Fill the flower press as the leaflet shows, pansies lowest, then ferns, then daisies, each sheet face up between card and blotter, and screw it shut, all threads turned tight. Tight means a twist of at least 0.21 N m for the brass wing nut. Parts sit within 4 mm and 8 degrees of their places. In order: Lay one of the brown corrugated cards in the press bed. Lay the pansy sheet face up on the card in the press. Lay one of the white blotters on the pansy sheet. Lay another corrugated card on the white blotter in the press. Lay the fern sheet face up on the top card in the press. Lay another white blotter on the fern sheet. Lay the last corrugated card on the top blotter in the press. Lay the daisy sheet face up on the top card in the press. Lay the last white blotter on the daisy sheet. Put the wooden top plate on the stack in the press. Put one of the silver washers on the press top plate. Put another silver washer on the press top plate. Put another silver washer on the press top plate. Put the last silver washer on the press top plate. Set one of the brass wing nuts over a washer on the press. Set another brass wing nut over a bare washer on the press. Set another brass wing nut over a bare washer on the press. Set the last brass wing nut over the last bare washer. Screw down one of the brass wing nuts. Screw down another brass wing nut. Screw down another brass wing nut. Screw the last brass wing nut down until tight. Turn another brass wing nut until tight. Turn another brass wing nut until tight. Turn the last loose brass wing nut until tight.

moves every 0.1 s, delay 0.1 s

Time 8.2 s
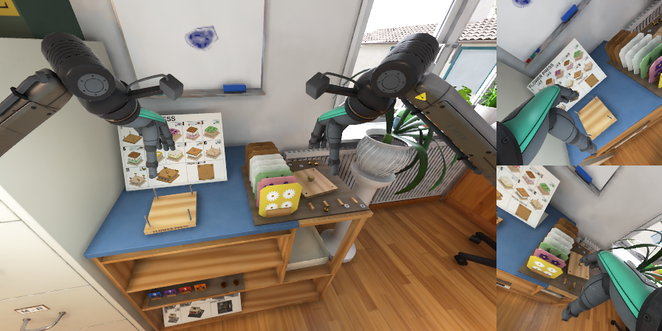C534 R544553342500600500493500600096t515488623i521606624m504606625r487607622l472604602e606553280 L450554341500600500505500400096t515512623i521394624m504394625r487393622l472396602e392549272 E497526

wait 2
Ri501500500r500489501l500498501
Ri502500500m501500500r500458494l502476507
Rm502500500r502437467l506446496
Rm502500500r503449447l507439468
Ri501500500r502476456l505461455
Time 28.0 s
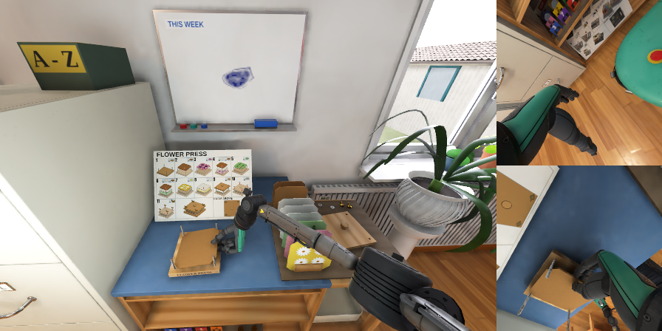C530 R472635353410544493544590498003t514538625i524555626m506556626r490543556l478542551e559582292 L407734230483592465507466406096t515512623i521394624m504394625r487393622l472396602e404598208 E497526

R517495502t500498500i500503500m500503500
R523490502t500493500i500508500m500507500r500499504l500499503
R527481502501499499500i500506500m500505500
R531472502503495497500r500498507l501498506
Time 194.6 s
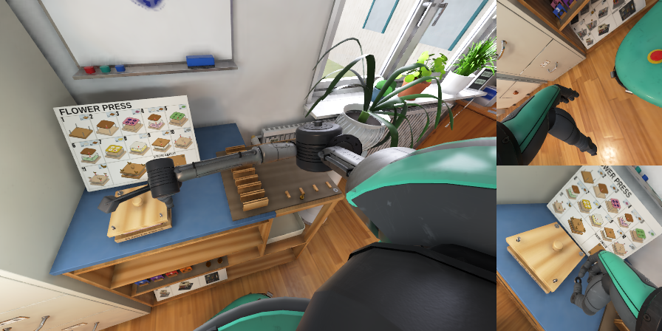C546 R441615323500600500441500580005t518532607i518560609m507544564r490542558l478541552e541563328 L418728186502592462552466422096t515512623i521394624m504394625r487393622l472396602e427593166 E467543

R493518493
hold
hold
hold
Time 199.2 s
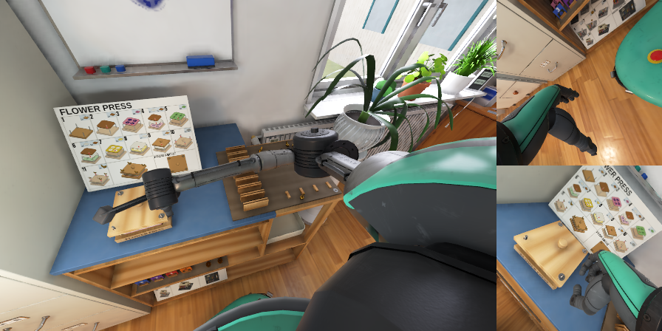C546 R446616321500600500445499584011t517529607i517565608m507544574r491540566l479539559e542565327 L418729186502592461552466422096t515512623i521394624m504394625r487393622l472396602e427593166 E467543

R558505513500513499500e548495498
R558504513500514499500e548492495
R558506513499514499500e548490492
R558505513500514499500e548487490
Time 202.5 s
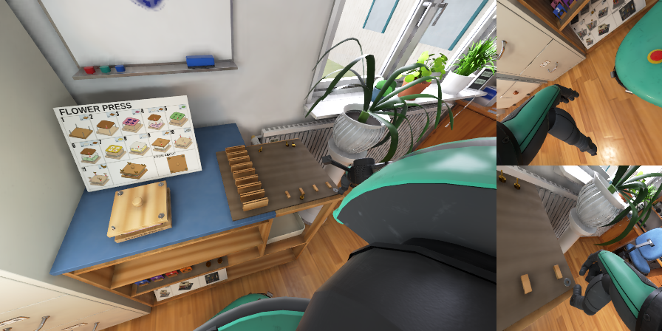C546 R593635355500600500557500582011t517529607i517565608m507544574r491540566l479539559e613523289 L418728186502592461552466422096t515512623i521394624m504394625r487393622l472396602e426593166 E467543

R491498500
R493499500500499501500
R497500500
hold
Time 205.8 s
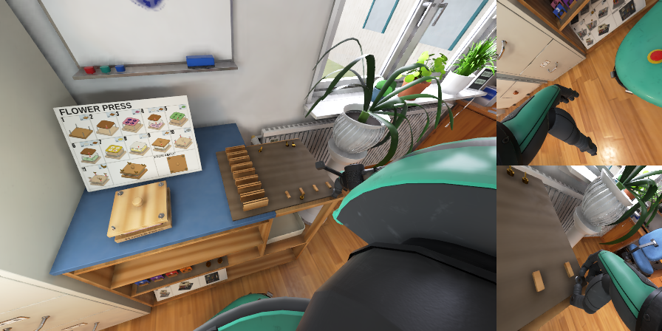C546 R590642356500600500556500583008t517530606i518562608m507544574r491540566l479539559e612528294 L418728186502592461552466422096t515512623i521394624m504394625r487393622l472396602e426593166 E467543

Rt500503500i500495500
Rt500504500
Rt500502500i500499500
Rt501502498i501498498r500500499
Rt501503498i501496498m500500497r500500497l500500498
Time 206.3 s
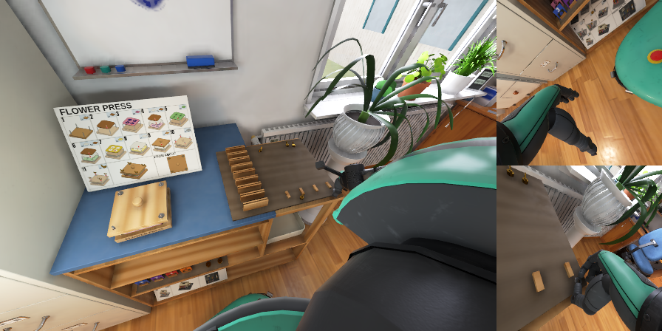C546 R590642356500600500556500583005t517532607i518559608m507544574r491540566l479539559e612528294 L418728186502592462552466422096t515512623i521394624m504394625r487393622l472396602e427593166 E467543

R500498500l501500497
R500493500t500503498m500500497r500500497
R499482500i500495498m500500497r499500497l501501497
R496473499500499500500
R482471495500496500500m500500497r500500497l500500498
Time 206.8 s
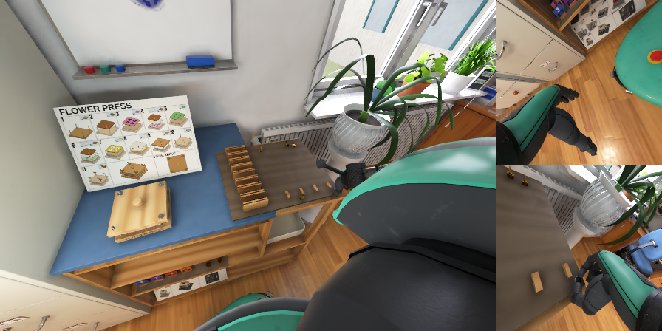C546 R590639356500600500556500583005t517532607i518560608m507544570r490540562l479539556e612526292 L418728186502592461552466422096t515512623i521394624m504394625r487393622l472396602e426593166 E467543

R465475491500493500500m500500497r500501497l500500498
R452483488500491500500
R447491487500490500500i501495497m500500497l500501499
R445495486499489500500
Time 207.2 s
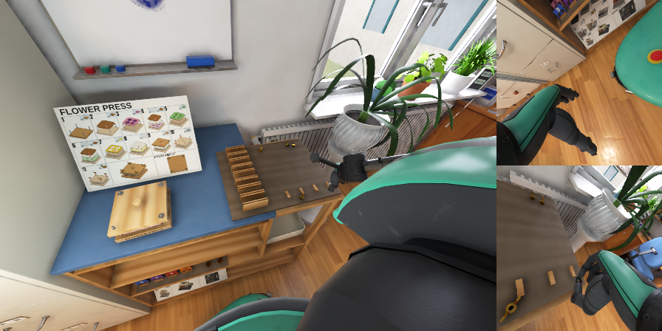C546 R578628353500600500549500587005t517532607i518560608m507544566r490541559l479540553e613523289 L418728186502592462552466422096t515512623i521394624m504394625r487393622l472396602e426593166 E467543

R444496486499489501500r500501499l500501499
R445496486500489501500
R444496486500489500500
R444496486500489500500
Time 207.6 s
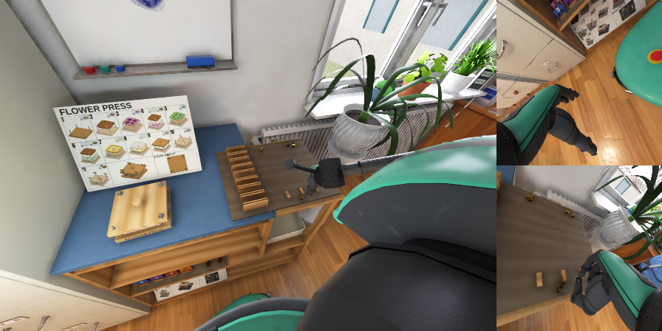C546 R556626347500600500535500594005t517532607i518560608m507544564r490542558l478541552e611528295 L418728186502592461552466422096t515512623i521394624m504394625r487393622l472396602e426593166 E467543

R444495486500489500500
R445495486500490501500
R445495486500490501500
R445496486499489500500
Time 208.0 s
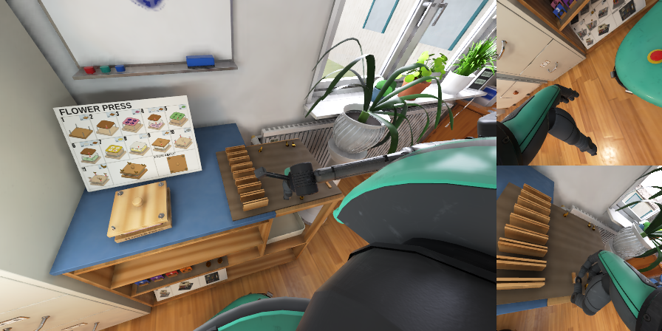C546 R533624341500600500521500598005t517532607i518560608m507544564r490542558l478541552e605539305 L418728186502592461552466422096t515512623i521394624m504394625r487393622l472396602e426593166 E467543

R444496485499489500500e469530526
R445496485500489500500e465528525
R445495486500489501500e459526523
R445495486500489501500e458525520
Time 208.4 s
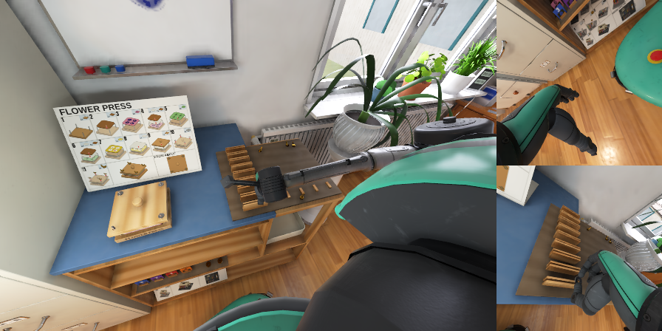C546 R511622335500600500505500600005t517532607i518560608m507544564r490542558l478541552e592551316 L418728186502592461552466422096t515512623i521394624m504394625r487393622l472396602e426593166 E467543

R445495486500489500500e455524518
R445495485500490500500e452521516
R445495485500490501500
R444495486500489501500
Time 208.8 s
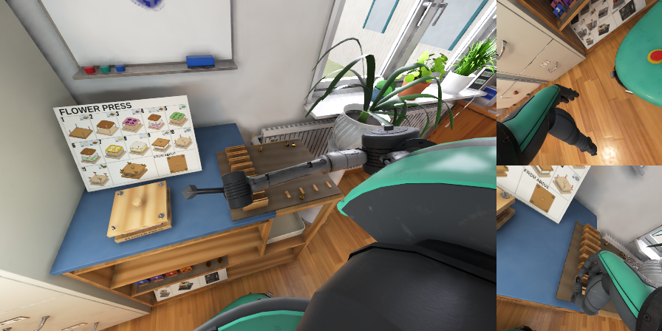C546 R488620329500600500490500600005t517532607i518560608m507544564r490542558l478541552e574561323 L418728186502592461552466422096t515512623i521394624m504394625r487393622l472396602e426593166 E467543

R445495486500489501500
R445494485500489501500e450508505
R445494485500489500500e450504502
R445495486500489500500e451503499
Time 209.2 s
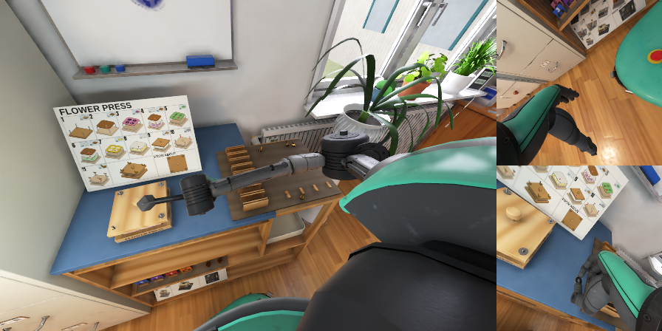C546 R466618323500600500475500597005t517532607i518560608m507544564r490542558l478541552e554567326 L418728186502592461552466422096t515512623i521394624m504394625r487393622l472396602e426593166 E467543

R445495486500489501500e453502496
R446496485500489501500e454501494
R446495485500489501500e455499491
R445494486500490501500e455497489
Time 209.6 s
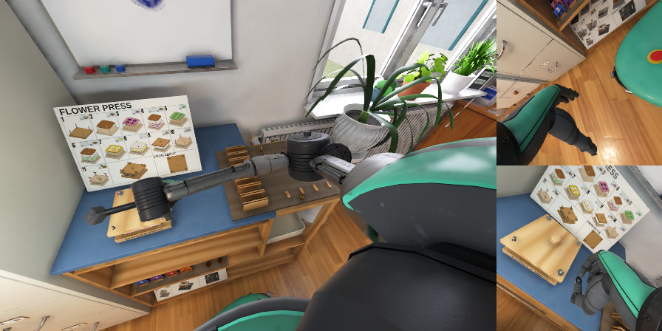C546 R443616318500600500460500592005t517532607i518560608m507544564r490542558l478541552e534567325 L418728186502592462552466422096t515512623i521394624m504394625r487393622l472396602e426593166 E467543

R445495486500490501500e456495486
R446497486500489501500
R448500487500489501500
R461511490500492501500
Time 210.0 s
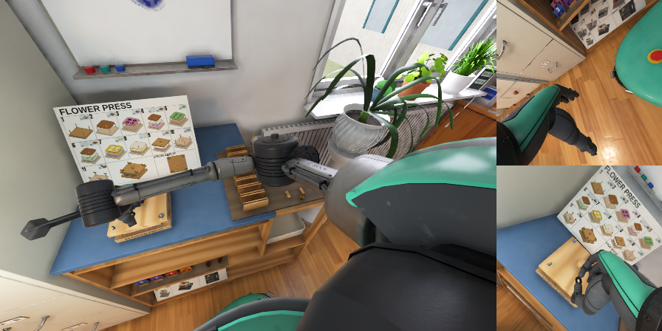C546 R421614312500600500447500585005t517532607i518560608m507544564r490542558l478541552e516566320 L418728186502592461552466422096t515512623i521394624m504394625r487393622l472396602e427593166 E467543

R476521494500495501500
R490519498
hold
hold
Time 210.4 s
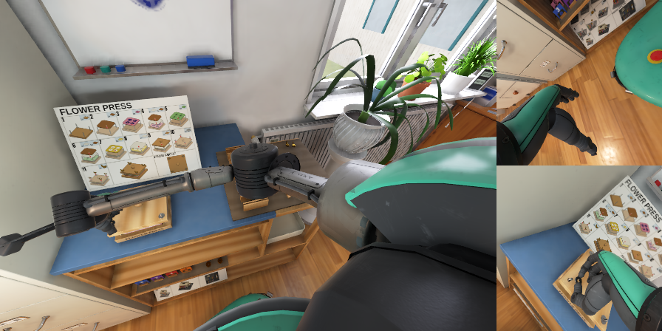C546 R409620308501600500440500580005t517532607i518560608m507544564r490542558l478541552e507567313 L418728186502592462552466422096t515512623i521394624m504394625r487393622l472396602e427593166 E467543

hold
hold
R500501500
R498502500
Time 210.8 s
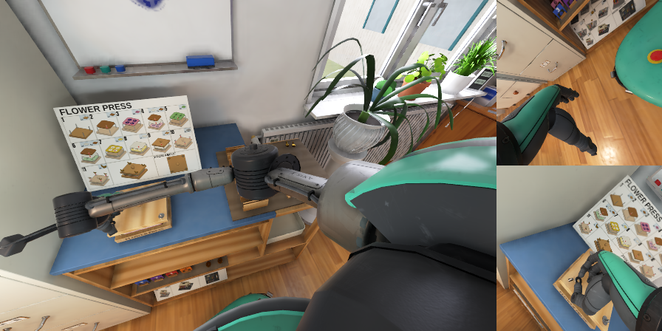C546 R409620309500600500440500580005t517532607i518560608m507544564r490542558l478541552e507567313 L418728186502592462552466422096t515512623i521394624m504394625r487393622l472396602e427593166 E467543

R497502500
R496503501
R496504501
R497505500
